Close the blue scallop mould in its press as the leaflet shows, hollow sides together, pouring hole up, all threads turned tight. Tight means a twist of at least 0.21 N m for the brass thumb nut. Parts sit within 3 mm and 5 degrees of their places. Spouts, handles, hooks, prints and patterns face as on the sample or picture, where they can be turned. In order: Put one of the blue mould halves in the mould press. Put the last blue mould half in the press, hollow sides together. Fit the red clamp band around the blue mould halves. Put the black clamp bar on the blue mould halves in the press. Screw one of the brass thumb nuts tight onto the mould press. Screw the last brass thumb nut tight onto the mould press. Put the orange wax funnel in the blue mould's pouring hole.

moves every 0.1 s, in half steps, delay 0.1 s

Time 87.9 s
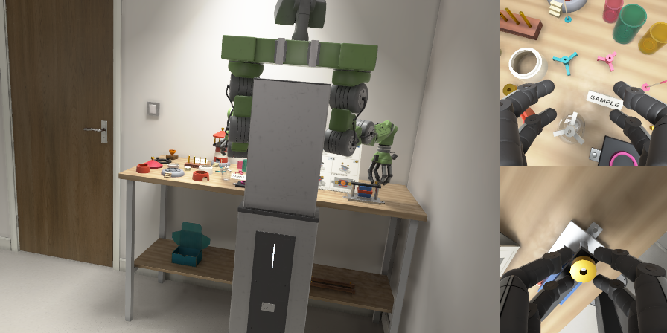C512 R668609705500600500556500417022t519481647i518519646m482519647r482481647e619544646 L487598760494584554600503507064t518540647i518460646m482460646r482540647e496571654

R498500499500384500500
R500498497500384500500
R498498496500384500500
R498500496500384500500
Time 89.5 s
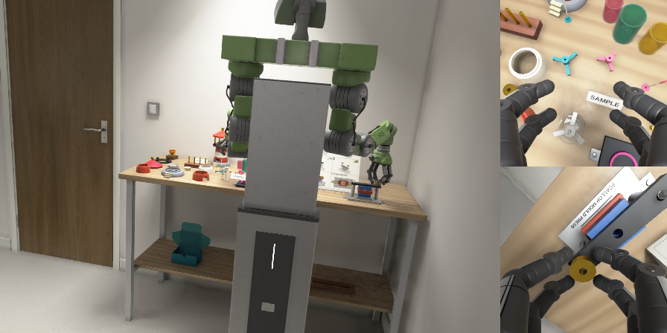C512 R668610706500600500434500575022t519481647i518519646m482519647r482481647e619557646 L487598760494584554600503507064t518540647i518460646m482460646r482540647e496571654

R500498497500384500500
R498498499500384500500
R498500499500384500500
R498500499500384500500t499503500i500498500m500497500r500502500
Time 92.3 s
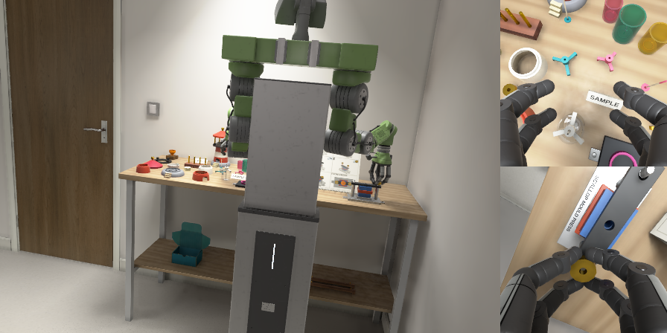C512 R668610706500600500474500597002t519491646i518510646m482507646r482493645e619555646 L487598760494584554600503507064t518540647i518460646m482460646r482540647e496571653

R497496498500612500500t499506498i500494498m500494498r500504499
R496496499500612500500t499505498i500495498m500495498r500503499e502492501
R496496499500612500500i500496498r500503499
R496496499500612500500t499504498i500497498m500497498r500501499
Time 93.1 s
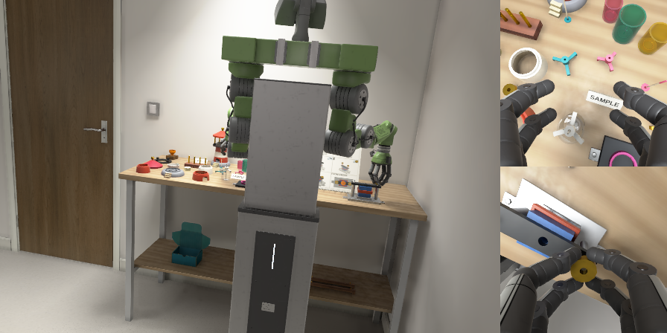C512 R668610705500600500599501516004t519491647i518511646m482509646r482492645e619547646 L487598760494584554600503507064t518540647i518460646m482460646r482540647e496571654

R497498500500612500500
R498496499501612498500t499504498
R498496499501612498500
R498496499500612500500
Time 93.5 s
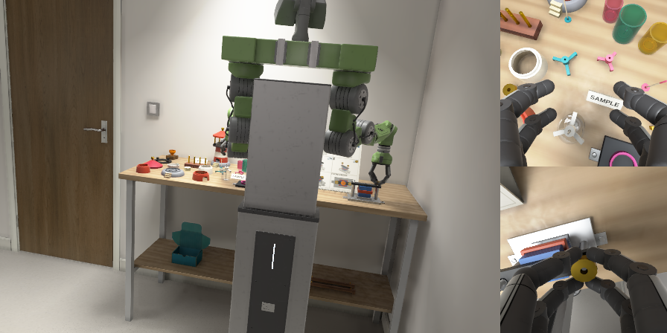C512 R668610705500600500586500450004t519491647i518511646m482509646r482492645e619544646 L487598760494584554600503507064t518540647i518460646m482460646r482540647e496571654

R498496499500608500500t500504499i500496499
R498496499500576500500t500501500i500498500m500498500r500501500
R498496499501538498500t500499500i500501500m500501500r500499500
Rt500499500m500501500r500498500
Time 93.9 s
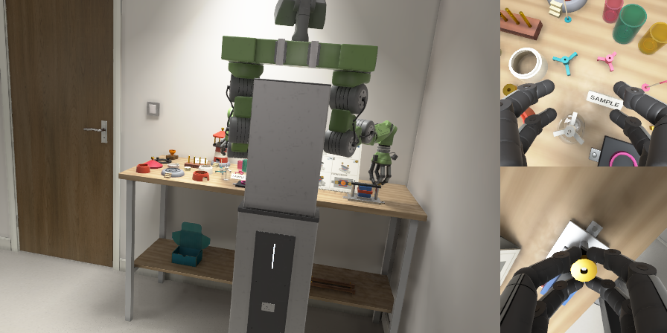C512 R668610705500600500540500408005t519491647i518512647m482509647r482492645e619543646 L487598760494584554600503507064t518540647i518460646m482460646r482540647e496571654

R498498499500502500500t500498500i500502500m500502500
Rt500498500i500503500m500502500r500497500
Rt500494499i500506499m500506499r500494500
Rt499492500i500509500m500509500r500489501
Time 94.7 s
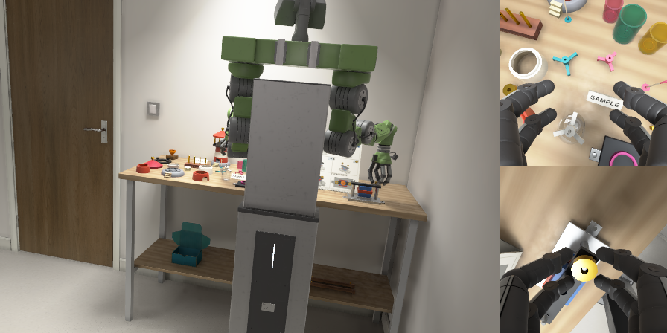C512 R668610706500600500540500408024t518481647i518522646m482520647r482481646e619544646 L487598760494584554600503507064t518540647i518460646m482460646r482540647e496571654

R498500499500396500500
R498498499500390500500
R498500496500388500500
R500498497500388500500
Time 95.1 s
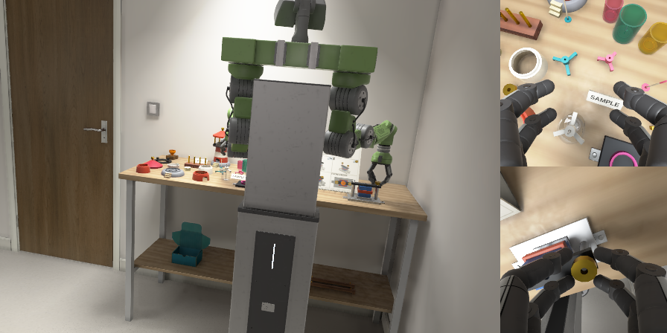C512 R668610706500600500590500457022t518481647i518519646m482519647r482481646e619548646 L487598760494584554600503507064t518540647i518460646m482460646r482540647e496571654

R500500497500388500500
R498498499500388500500
R498498499500388500500
R498498499500388500500
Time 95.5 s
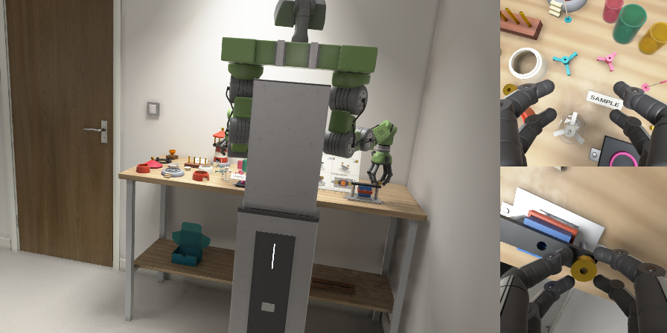C512 R668610705500600500594500534022t518481647i518519646m482519647r482481646e619551646 L487598760494584554600503507064t518540647i518460646m482460646r482540647e496571654

R500498497500390500500
R500500497500388500500
R500498497500388500500
R500498497500388500500
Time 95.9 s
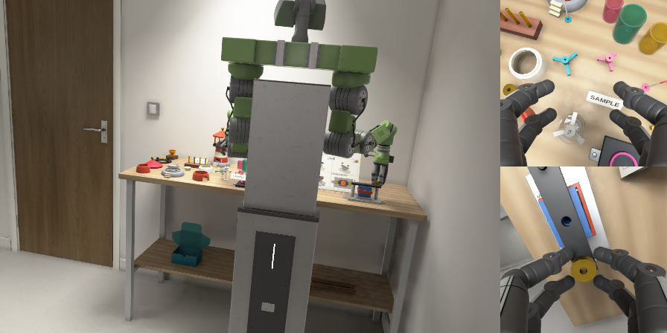C512 R668610706500600500542500591022t518481647i518519646m482519647r482481646e619554646 L487598760494584554600503507064t518540647i518460646m482460646r482540647e496571654

R498498499499390502500
R498498499500388500500
R498498499500388500500
R500500497500388500500
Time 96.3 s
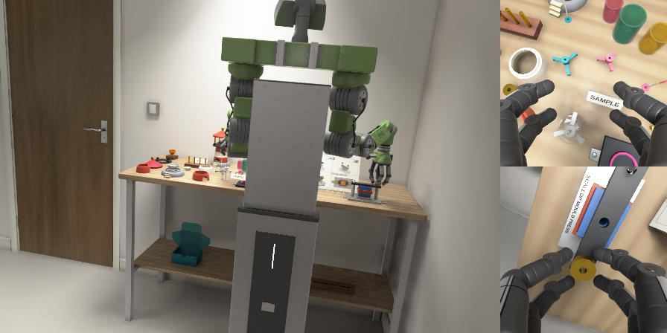C512 R668610705500600500456500590022t518481647i518519646m482519647r482481646e619558646 L487598760494584554600503507064t518540647i518460646m482460646r482540647e496571654

R500498497500390500500
R500498497500390500500
R498498499500388500500
R498500499500388500500
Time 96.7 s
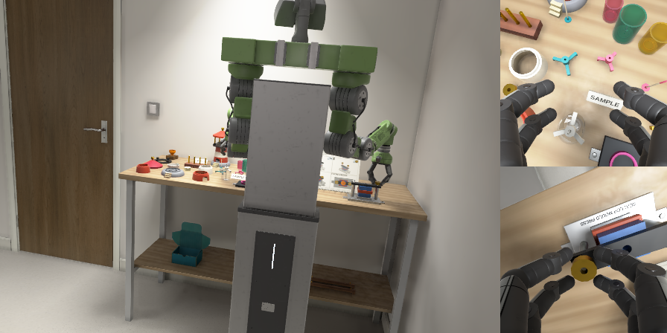C512 R668610705500600500409500542022t518481647i518519646m482519647r482481646e620561647 L487598760494584554600503507064t518540647i518460646m482460646r482540647e496571654

R500500497500388500500
R500498497500388500500t500502500i500499500m500498500r500501500
R498498499500388500500t500505500i500496500m500495500r500504500
R498498499500388500500t500505500r500504500
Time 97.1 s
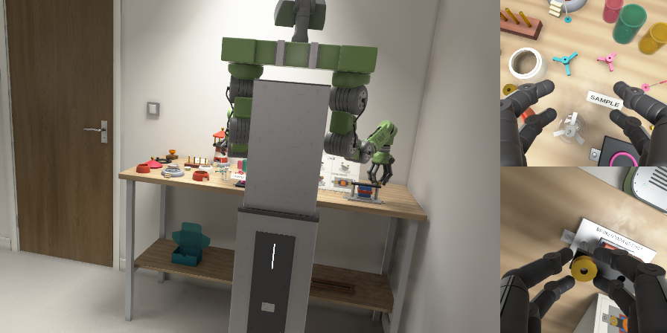C512 R668610705500600500406500465020t518482647i518518646m482518647r482482646e620564647 L487598760494584554600503507064t518540647i518460646m482460646r482540647e496571654

R500498497500390500500t500505500i500496500m500495500r500505500
R500498497500392500500t500505500i500496500m500495500r500505500
R500498497501424498500i500496500m500495500r500505500
R498498499501466498500i500496500m500499500
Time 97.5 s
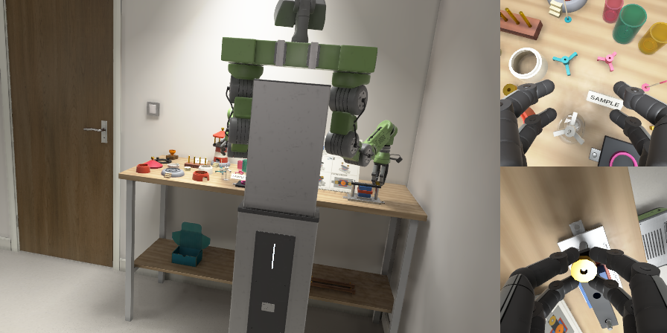C512 R668609705500600500456500410008t518489647i518513646m482512647r482487647e621567648 L487598760494584554600503507064t518540647i518460646m482460646r482540647e496571654

R498500496500492500500t500505498i500493498m500492497r500507497
R500500497t500510495i500487494m500486493r500514493
Rr500513494
R500498497500504500500t500507497i500491496m500490496r500510496
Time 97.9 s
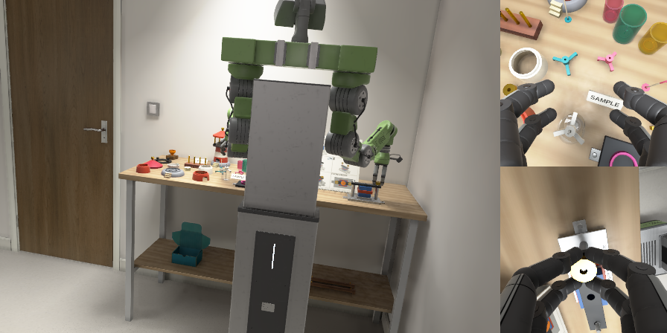C512 R668610705500600500463500407001t519493645i518509645m482509645r482491645e621568648 L487598760494584554600503507064t518540647i518460646m482460646r482540647e496571654

R500496497500536500500m500490496r500510496
R500496497500578500500
R500496497500604500500m500490496r500509496
R500496497501610498500m500489495r500510496
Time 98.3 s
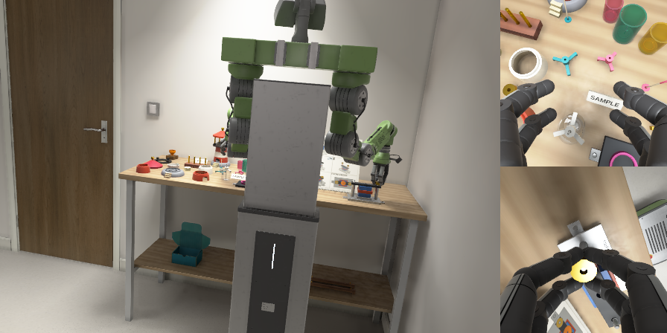C512 R668610705500600500433500425000t519493645i518509645m482509646r482491645e621567648 L487598760494584554600503507064t518540647i518460646m482460646r482540647e496571654

R500496497501610498500t499507497i500491496m500488495r500511495
R500496497500610500500i500490496
R500498497500612500500
R500496497500612500500t499506497i500491496m500489495r500510496
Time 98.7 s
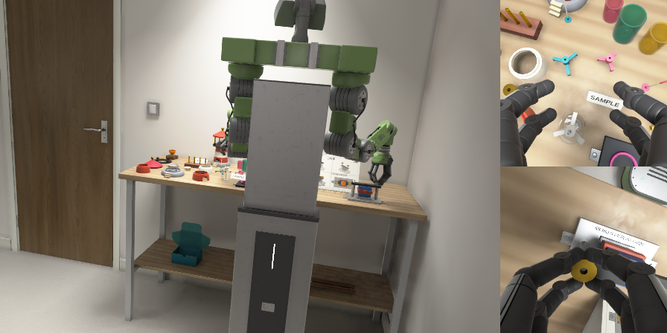C512 R668610705500600500400500494000t519493645i518509645m482508646r482492645e620563647 L487598760494584554600503507064t518540647i518460646m482460646r482540647e496571653

R498496499500610500500i500492496m500490495r500509496
R500496497500610500500t500505498m500490496
R500496497501610498500i500493497m500491496r500508497
R500496497501612498500
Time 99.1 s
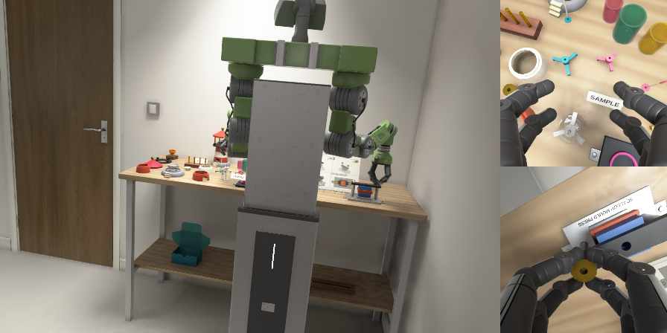C512 R668610705500600499425500566000t519493645i518509645m482509646r482492645e620559646 L487598760494584554600503507064t518540647i518460646m482460646r482540647e496571654

R498496499500612500500t499504498r500507497
R500496497500612500500i500494497m500492496r500507497
R500496497500610500500m500493497r500506497
R500496497500612500500t499504498i500495498
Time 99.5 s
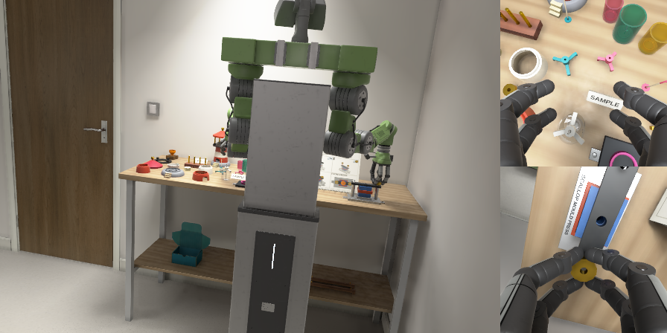C512 R668610705500600499493501600000t519493646i518509645m482509646r482492646e619554646 L487598760494584554600503507064t518540647i518460646m482460646r482540647e496571654

R500496497502612501500i500494498m500492497r500507497
R500496497501610498500t499505498i500493497m500491496
R500496497501610498500i500492497m500490496r500508497
R500496497500610500500r500508496
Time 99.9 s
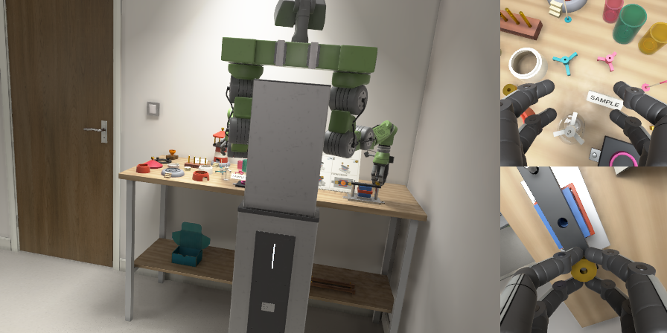C512 R668610705500600499565501576001t519493646i518509645m482509646r482491646e619550646 L487598760494584554600503507064t518540647i518460646m482460646r482540647e496571654

R500496497500612500500i500493497m500491496
R500496497500612500500i500494498m500492497r500507497
R500496497500612500500t500504498i500495498m500493497
R500496497501610498500r500506497
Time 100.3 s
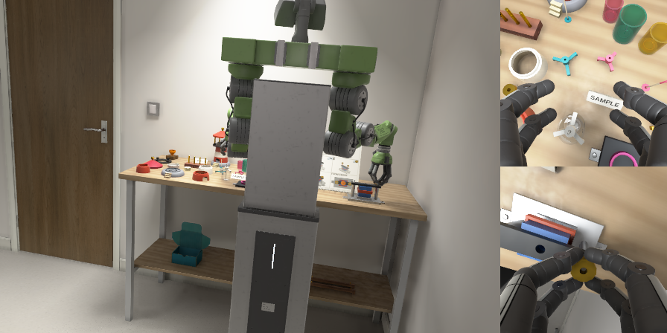C512 R668610705499600500600501508000t519492646i518509645m482508646r482491646e619546646 L487598760494584554600503507064t518540647i518460646m482460646r482540647e496571653

R500496497501610498500
R498496499500612500500t499504498i500496498m500494497
R498496499500612500500i500495497m500493497
R500496497500608500500t499505498r500507497
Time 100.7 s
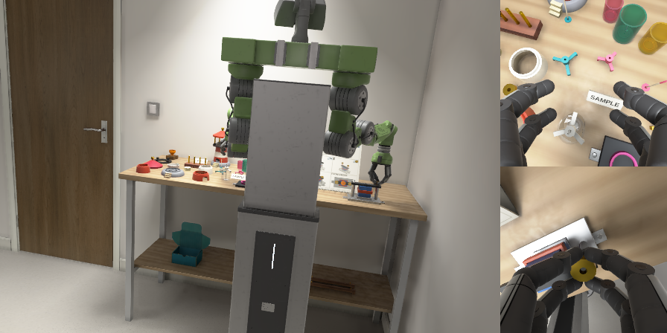C512 R668610705500600500569500428001t519492646i518509645m482509646r482491645e619544646 L487598760494584554600503507064t518540647i518460646m482460646r482540647e496571654

R500496497500578500500t499502499i500497498m500495498r500504498
R500496497500542500500t500495500i500504501m500503500r500497500
Rt500490501i500509502m500509501r500491501
Rt500490501i500510502m500510501r500491501
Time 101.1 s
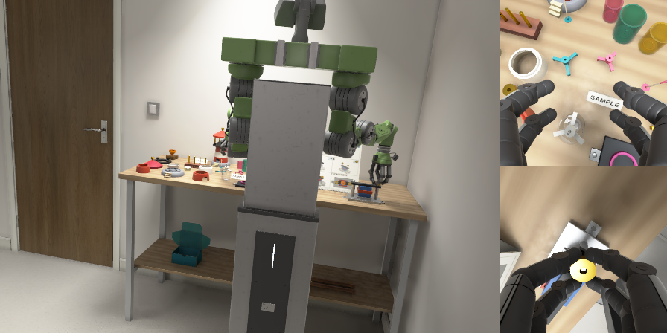C512 R668610705500600500538500407009t519487646i518512646m482512646r482487646e619544645 L487598760494584554600503507064t518540647i518460646m482460646r482540647e496571654

R498498499500500500500i500508501m500509501r500492501
Ri500504500m500504500r500496500
Ri500501500m500501500r500499500
R500500497500496500500e500512500 Le500498503
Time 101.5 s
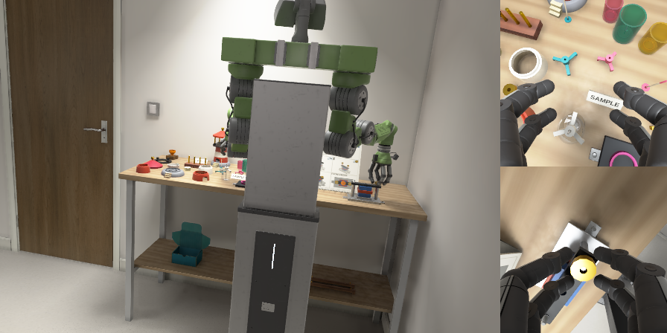C512 R668609705500600500538500407022t519481647i518519647m482520647r482480647e619544646 L487598760494584554600503507064t518540647i518460646m482460646r482540647e496571654

R500500497500464500500
R498498496500424500500
R498498499500398500500
R498500499500390500500
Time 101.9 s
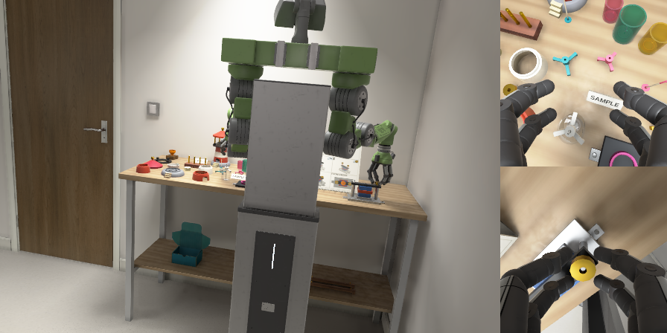C512 R668609705500600500567500426022t519481647i518519647m482520647r482481647e619546646 L487598760494584554600503507064t518540647i518460646m482460646r482540647e496571654

R498498499500388500500
R497498498500390500500
R500498497500390500500
R500500497500390500500
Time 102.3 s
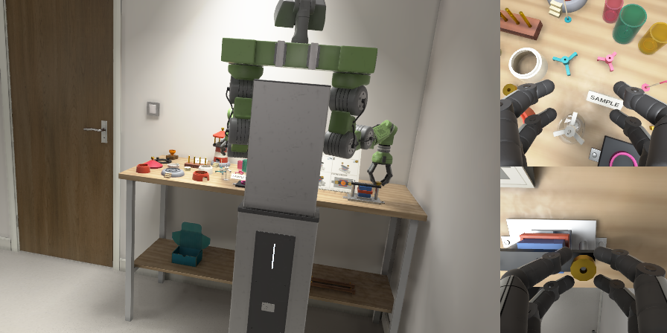C512 R668610705500600500600500504022t519481647i518519647m482520647r482481647e619550646 L487598760494584554600503507064t518540647i518460646m482460646r482540647e496571654

R500498497500388500500
R498498499500388500500
R498498499500390500500
R498498499502390501500
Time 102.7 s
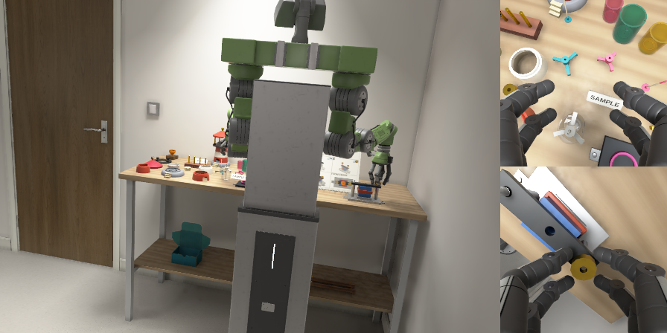C512 R668609705500600500575500566022t519481647i518519647m482520647r482481647e619552646 L487598760494584554600503507064t518540647i518460646m482460646r482540647e496571653

R500500497500390500500
R500500497500390500500
R498498499500390500500
R498498499500388500500
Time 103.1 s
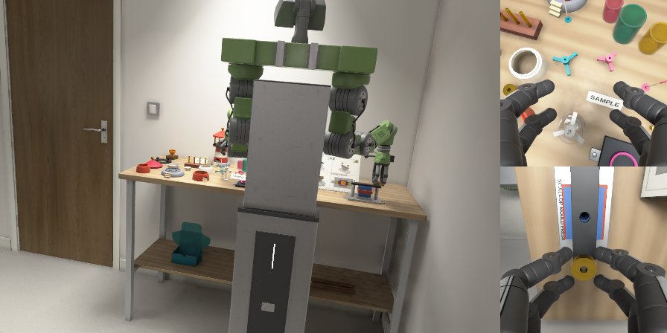C512 R668610705500600500507500600022t519481647i518519647m482520647r482481647e619556646 L487598760494584554600503507064t518540647i518460646m482460646r482540647e496571653

R500498497500388500500
R498498499500390500500
R498498499500390500500
R498500499500390500500
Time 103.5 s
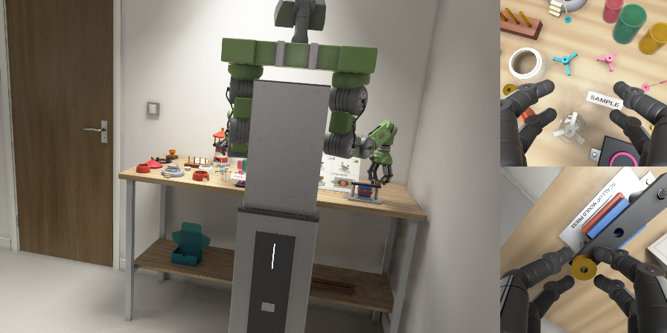C512 R668610705500600500435500576022t519481647i518519647m482520647r482481647e620559646 L487598760494584554600503507064t518540647i518460646m482460646r482540647e496571653

R500500497500390500500
R500498497500390500500
R500498497500390500500
R498498499501390498500t500502500i500498500m500498500r500501500
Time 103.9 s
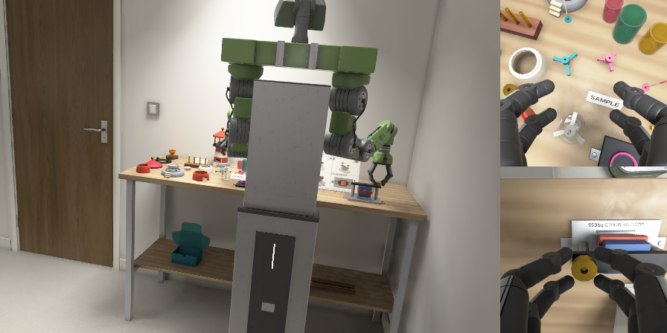C512 R668610705500600500400500508022t519481647i518519647m482520647r482481647e620562647 L487598760494584554600503507064t518540647i518460646m482460646r482540647e496571653

R497498498501388498500t500506500i500495500m500494500r500505500
R497498498500388500500i500495500
R498498499500390500500t500506500i500494500m500494500r500505500
R501498498500392500500t500505500i500494500m500494500r500505500
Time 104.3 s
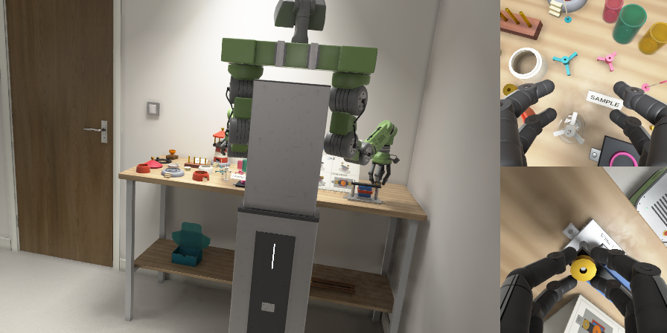C512 R668610705500600500424500435013t519486647i518515647m482515647r482485647e620566647 L487598760494584554600503507064t518540647i518460646m482460646r482540647e496571653

R500500497500426500500r500505500
R500500497500466500500t500505498i500493497m500493497r500506498
Rt499509495i500486493m500486493r500513494
R500498497t499507497i500489495m500490495r500510496
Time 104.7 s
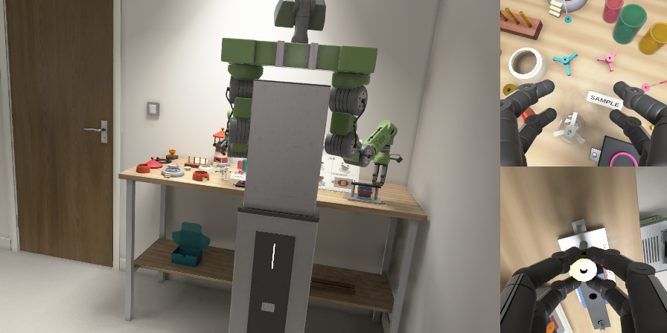C512 R668610705500600500459500409003t519491646i518510646m482509646r482489646e621568648 L487598760494584554600503507064t518540647i518460646m482460646r482540647e496571653

R500496497500504500500t499505498i500492497m500492497r500508497
R498496499500536500500t500505498i500491496m500491496r500509496
R498496499500576500500e498492499
R500496497501602498500i500492497m500492497r500507497
